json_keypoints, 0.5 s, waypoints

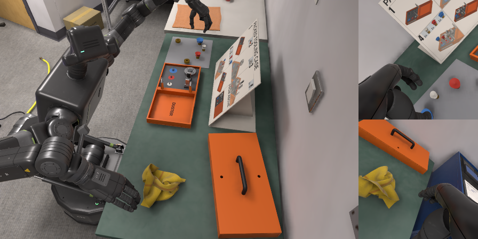R 389 -403 149, 0 0 -100, 100 0 0, 96, tips 15 -12 123, 21 106 124, 4 106 125, -13 107 122, -28 104 102. L 516 525 132, 0 0 -100, -97 26 0, 52, tips 15 -13 125, 24 -80 126, 6 -80 125, -10 -41 66, -22 -39 59. Base. Camera 614 -693 862, -10 64 -77, 99 16 0
{"right": {"points": [388.9, -403.6, 269.4, 330.7, -403.4, 149.6, 446.7, -403.5, 149.3], "thumb": [14.9, -12.0, 123.1], "index": [21.1, 105.6, 124.2], "middle": [3.9, 106.3, 125.3], "ring": [-12.5, 106.7, 121.6], "little": [-28.2, 104.3, 102.2]}, "left": {"points": [516.1, 525.4, 252.4, 481.1, 534.5, 132.5, 550.5, 516.0, 132.4], "thumb": [14.9, -13.2, 124.7], "index": [23.7, -80.1, 125.7], "middle": [6.1, -80.0, 125.5], "ring": [-9.8, -40.5, 65.7], "little": [-21.6, -38.8, 59.4]}, "base": [0.0, 0.0, 0.000]}

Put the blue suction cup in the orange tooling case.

{"right": {"points": [388.8, -403.4, 269.5, 330.6, -403.3, 149.6, 446.6, -403.3, 149.5]}, "left": {"points": [518.8, 574.9, 199.7, 483.8, 584.1, 79.8, 553.1, 565.6, 79.6], "thumb": [14.8, -13.4, 124.7], "index": [23.7, -80.0, 125.7], "middle": [6.1, -80.1, 125.5], "little": [-21.4, -38.7, 59.4]}, "base": [0.0, 0.2, 0.000]}
